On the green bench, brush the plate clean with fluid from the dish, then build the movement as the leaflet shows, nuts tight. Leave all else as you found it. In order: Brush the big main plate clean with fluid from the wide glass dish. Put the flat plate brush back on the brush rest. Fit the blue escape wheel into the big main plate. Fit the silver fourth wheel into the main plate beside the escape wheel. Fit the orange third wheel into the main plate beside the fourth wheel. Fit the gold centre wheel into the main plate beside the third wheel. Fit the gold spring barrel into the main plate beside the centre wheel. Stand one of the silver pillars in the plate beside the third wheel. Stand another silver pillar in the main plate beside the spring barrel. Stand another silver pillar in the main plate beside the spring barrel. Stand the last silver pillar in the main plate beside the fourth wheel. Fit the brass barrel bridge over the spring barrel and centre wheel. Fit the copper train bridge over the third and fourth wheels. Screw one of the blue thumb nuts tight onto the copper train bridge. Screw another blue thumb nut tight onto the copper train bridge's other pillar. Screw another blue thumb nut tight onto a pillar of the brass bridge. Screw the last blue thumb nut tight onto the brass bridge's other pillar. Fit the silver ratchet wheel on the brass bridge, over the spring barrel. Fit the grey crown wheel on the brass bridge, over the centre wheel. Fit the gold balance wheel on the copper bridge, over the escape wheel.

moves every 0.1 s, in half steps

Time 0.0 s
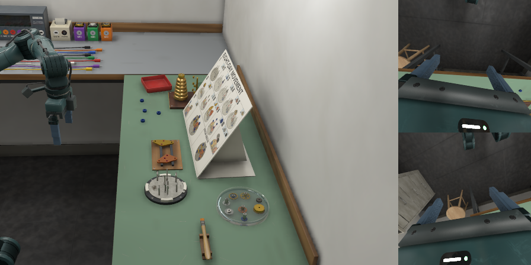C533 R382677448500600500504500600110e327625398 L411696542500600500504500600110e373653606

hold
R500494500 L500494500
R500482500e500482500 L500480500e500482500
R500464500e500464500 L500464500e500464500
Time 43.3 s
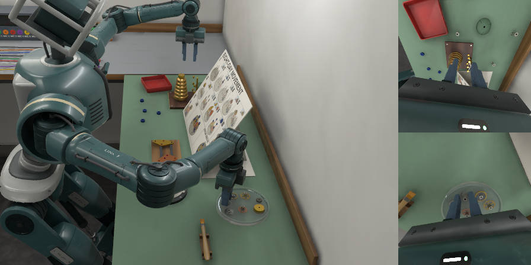C533 R535731510500600500536500593019e487668452 L503693678500600500600500494030e430657681

hold
hold
hold
hold
hold
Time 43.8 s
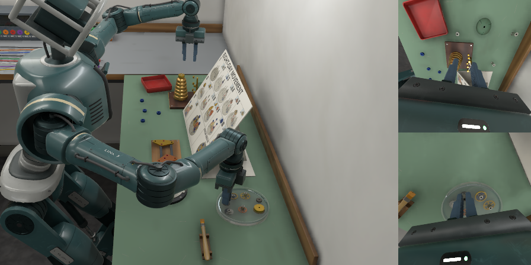C533 R535731510500600500536500593008e487668452 L503693678500600500600500494030e430657681

R500488500
R500476500
R500468500
R497470500
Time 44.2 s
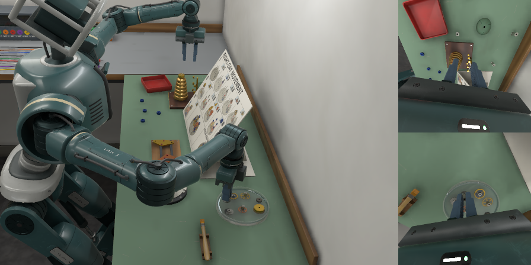C533 R535726510500600500536500593008e487666452 L503693678500600500600500494030e430657681

R489470502500508500500
R474470505500520500500
R447470511500536500500
R424470515499552501500
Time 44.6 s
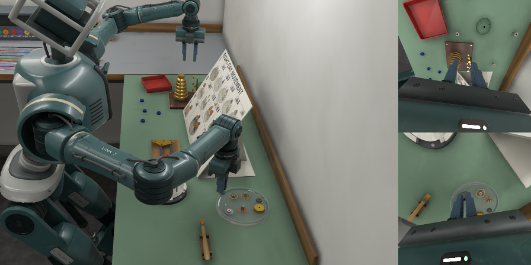C533 R528720511501600500550500587008e486663449 L503693678500600500600500494030e430657681

R410470518499564501500
R404476520499568501500
R402482520501570501500e488488484
R403486519501570501500e492486491
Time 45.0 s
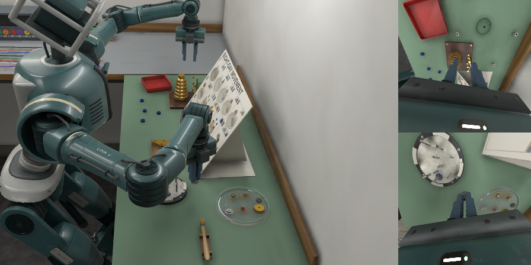C533 R508714515501600500586500552008e483661445 L503693678500600500600500494030e430657681

R409494519500566503500e497490497
R419504518500558503500
R443514512500540500500
R466522507500524500500
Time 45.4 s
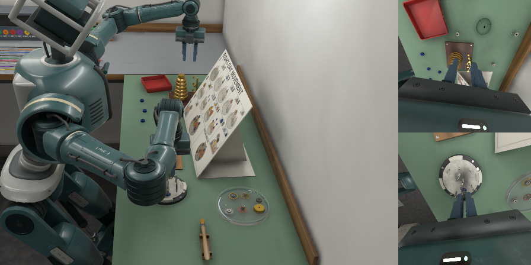C533 R491715519500600500599500513008e482660444 L503693678500600500600500494030e430657681

R487528504501512501500
R499528501
R500518500
R500506500
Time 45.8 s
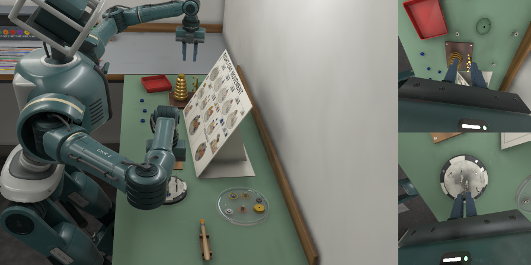C533 R489720519500600500600500507008e482663445 L503693678500600500600500494030e430657681

hold
hold
hold
R500500500
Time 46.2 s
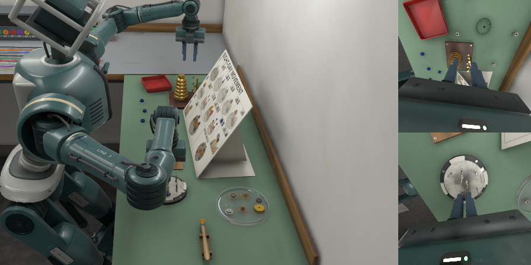C533 R489720519500600500600500507008e482663444 L503693678500600500600500494030e430657681

hold
hold
R500502500
hold
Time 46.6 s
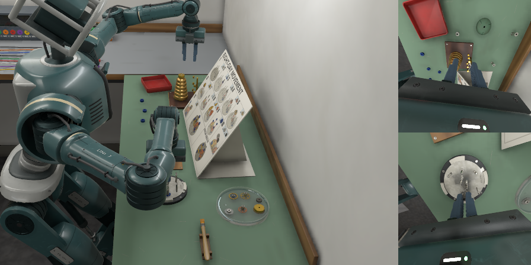C533 R489720519500600500600500507008e482663444 L503693678500600500600500494030e430657681

R501504499
R502508496
R499510496
R499510499
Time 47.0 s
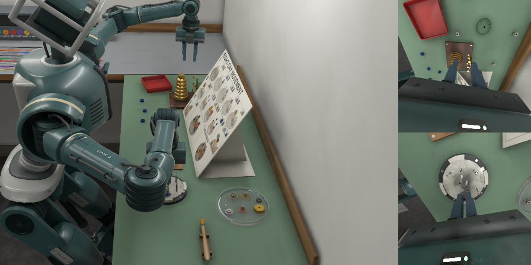C533 R489722519500600500600500508008e482664444 L503693678500600500600500494030e430657681

R501510501
R501510501
R500510500
R500508500
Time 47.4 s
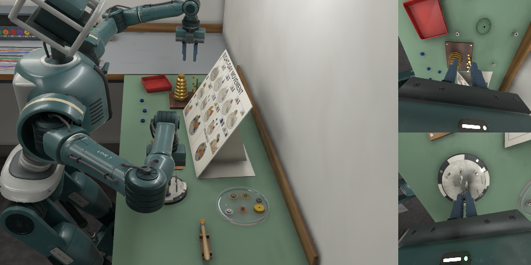C533 R489724519500600500600500508008e482665444 L503693678500600500600500494030e430657681

R500508500
R500510500
R500510500
R500508500
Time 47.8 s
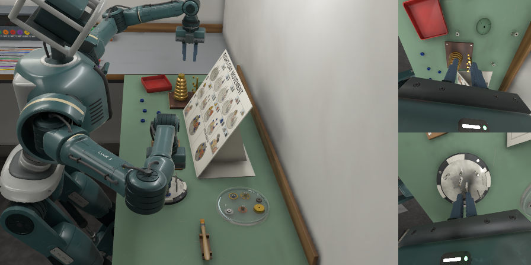C533 R489726519500600500600500508008e482666444 L503693678500600500600500494030e430657681

R500510500
R500510500
R500508500
hold
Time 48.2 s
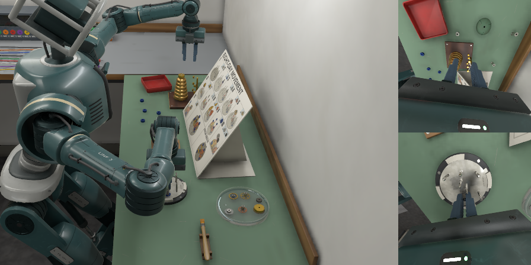C533 R489728519500600500600500508008e482667444 L503693678500600500600500494030e430657681

hold
R500500500
hold
hold
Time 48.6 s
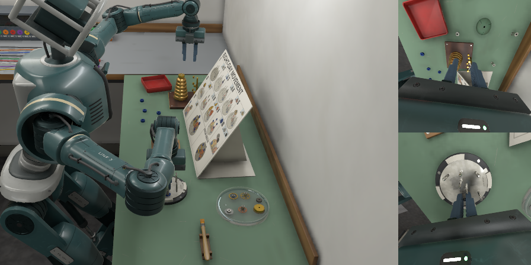C533 R489728519500600500600500508008e482667444 L503693678500600500600500494030e430657681

hold
R500500500500500500510
R500500500500500500507
hold
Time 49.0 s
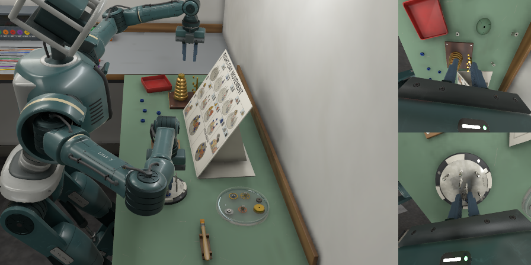C533 R489728519500600500600500508015e482667444 L503693678500600500600500494030e430657681

hold
R500496500
R500488500
R500476500
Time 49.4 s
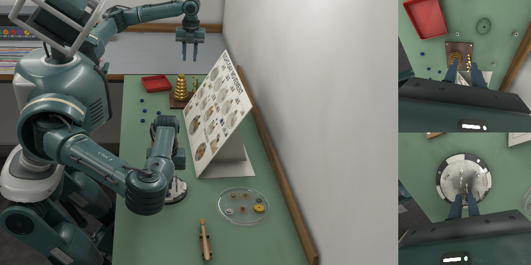C533 R489726519500600500600500508015e482666444 L503693678500600500600500494030e430657681

R500462500
R500458500
R501470499
R513478496
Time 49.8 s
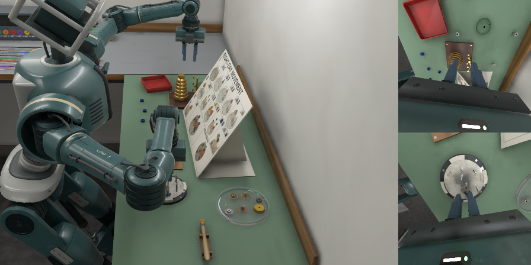C533 R489719519500600500600500508015e482663444 L503693678500600500600500494030e430657681

R534482490500504500500
R554484485500506500505
R577490480500506500500
R590496477500506500500
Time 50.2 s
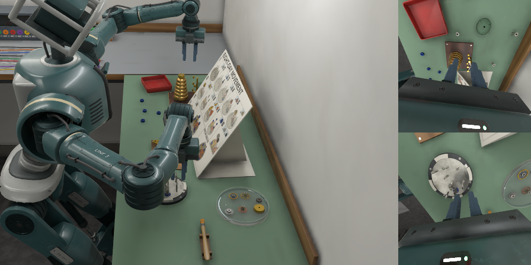C533 R501715516500600500600500504020e481661443 L503693678500600500600500494030e430657681

R594502475500508500500
R596506474500508500500
R596512474499508499500e511500515
R596516474499508499500e516500523
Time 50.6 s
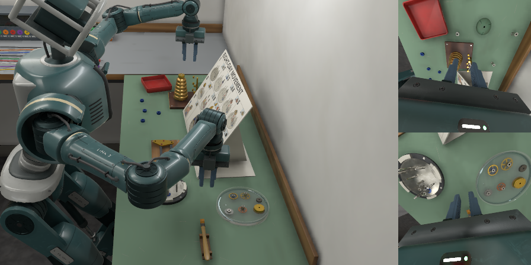C533 R519716510499600500600501499020e483662446 L503693678500600500600500494030e430657681

R597520475500508497500e519504529
R590526477501506499500
R579530479500506500500
R561530484499506499500
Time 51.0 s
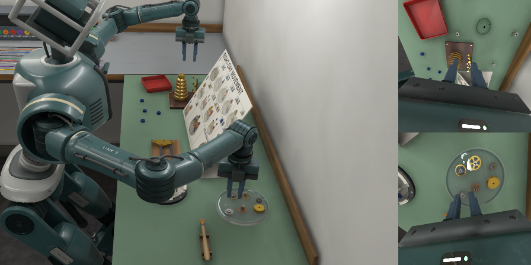C533 R541721504499600500600501492020e488664452 L503693678500600500600500494030e430657681

R540526490
R519520496
R507510499
R503504500
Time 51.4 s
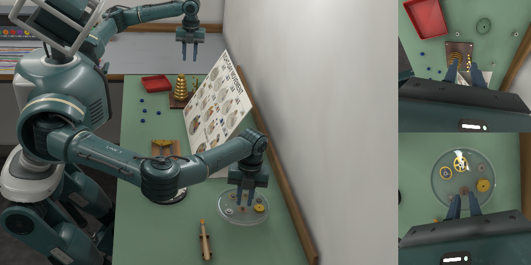C533 R547726503500600500600500491020e489666455 L503693678500600500600500494030e430657681

hold
hold
hold
R499510501
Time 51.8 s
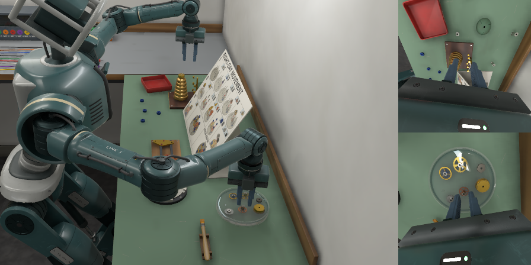C533 R547726503500600500600500491020e489666455 L503693678500600500600500494030e430657681

R499518501
R497522503
R497522503
R499514501
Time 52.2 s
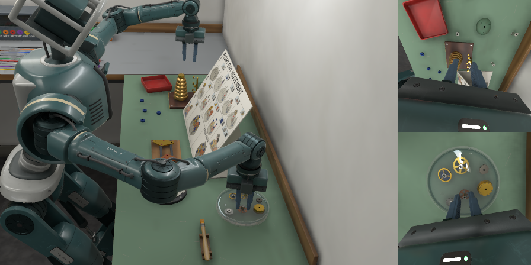C533 R547730503500600500600500491020e489668456 L503693678500600500600500494030e430657681

R500506500
hold
R500502500500500500480
hold
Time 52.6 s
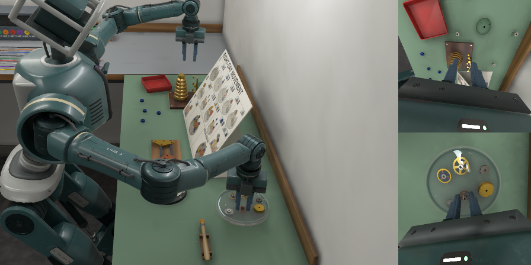C533 R547731503500600500600500491016e489668456 L503693678500600500600500494030e430657681

hold
hold
hold
hold
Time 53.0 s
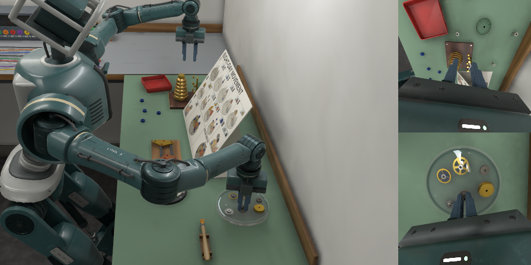C533 R547731503500600500600500491007e489668456 L503693678500600500600500494030e430657681

R500488500
R500474500
R500468500
R499470501
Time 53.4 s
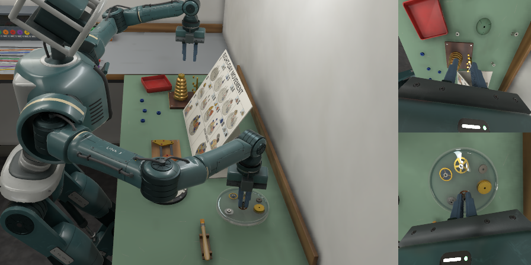C533 R547727503500600500600500491007e489666455 L503693678500600500600500494030e430657681

R490472504
R477470508
R453468517500502500500
R430468524
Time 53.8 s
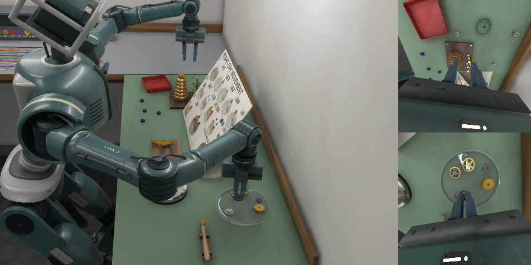C533 R541720505501600500600499491007e488664452 L503693678500600500600500494030e430657681

R415470529
R405474533
R401480534500502503500
R402484533e491484487
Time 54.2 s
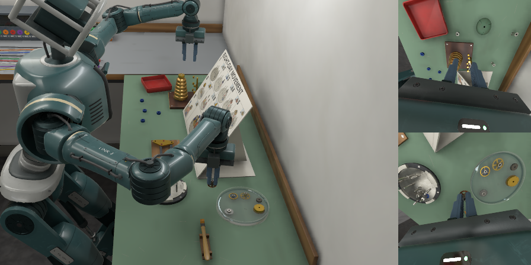C533 R521714513500600500599500490007e484661447 L503693678500600500600500494030e430657681

R402488533e496486496
R402494536499502501500
R407502535
R420508531
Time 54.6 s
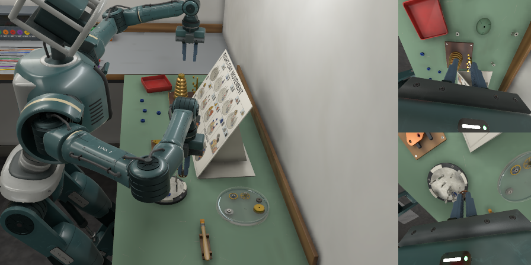C533 R502713519500600499599500489007e484660447 L503693678500600500600500494030e430657681

R444520522
R470528512501502501500
R486530505
R496528501
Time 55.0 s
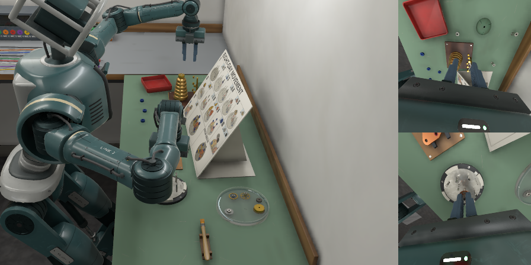C533 R491718523500600500599500488007e485662449 L503693678500600500600500494030e430657681

R500518500
hold
hold
R500500500
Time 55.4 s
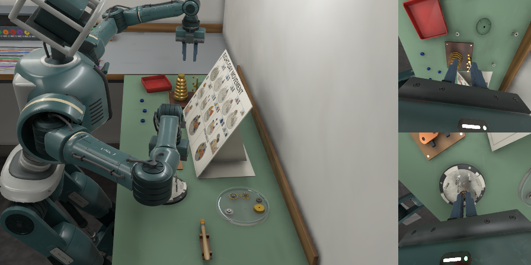C533 R491721523499600500599500488007e485664449 L503693678500600500600500494030e430657681

hold
hold
hold
R500502500
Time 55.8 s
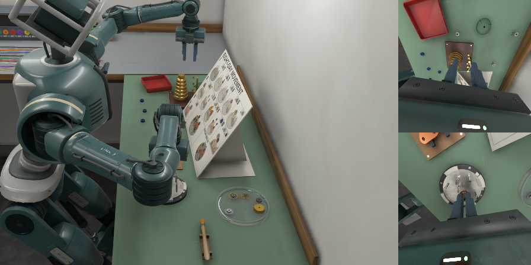C533 R491721523500600500599500488007e485664449 L503693678500600500600500494030e430657681

R500504500
R500506497
R499508496
R499510496
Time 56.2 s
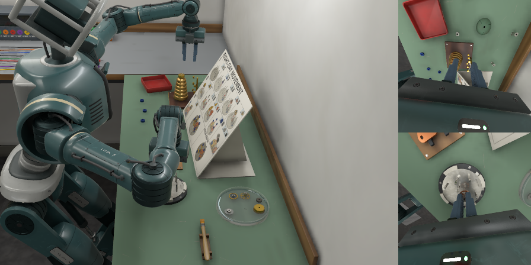C533 R491722523500600500599500488007e485664448 L503693678500600500600500494030e430657681

R499510499
R500510500
R501510501
R500510500
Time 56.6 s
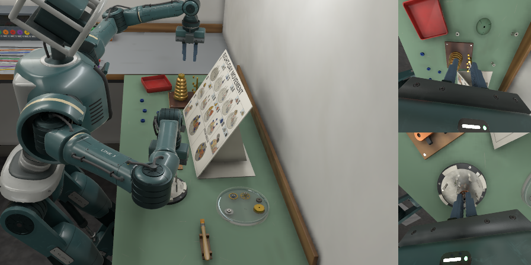C533 R491724523499600500599500488007e485665448 L503693678500600500600500494030e430657681

R500510500
R500510500
R500510500
R500510500
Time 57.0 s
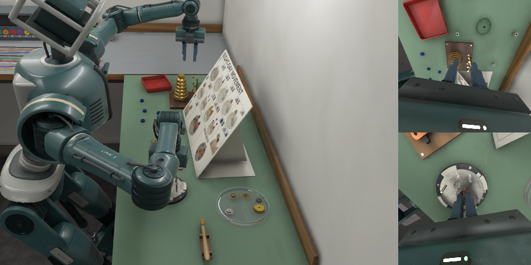C533 R491726523500600500599500488007e485667448 L503693678500600500600500494030e430657681

R500510500
R500508500
hold
hold
